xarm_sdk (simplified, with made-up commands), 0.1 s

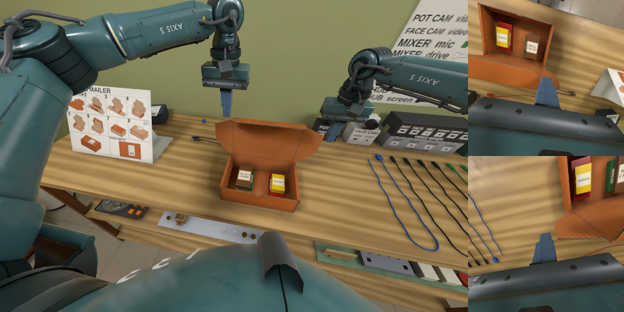R 565 -198 201, 0 0 -100, -1 100 0, 0. L 509 125 284, 0 1 -100, -2 100 1, 0. Base. Head 12 44. Camera 109 18 505, 70 15 -70, 21 -98 0
right.set_servo_cartesian([564.6, -198.4, 200.7, -179.8, -0.1, -179.2])
right.set_gripper_position(0)
left.set_servo_cartesian([509.0, 125.0, 284.2, 179.6, -0.1, -179.0])
left.set_gripper_position(0)
base.move(0.0, 0.0, 0.0)
head.move(12.3, 44.1)

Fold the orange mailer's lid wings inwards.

right.set_servo_cartesian([564.8, -198.7, 200.4, -179.7, -0.1, -179.2])
right.set_gripper_position(2)
left.set_servo_cartesian([520.8, 183.8, 280.2, 179.4, -0.2, -179.0])
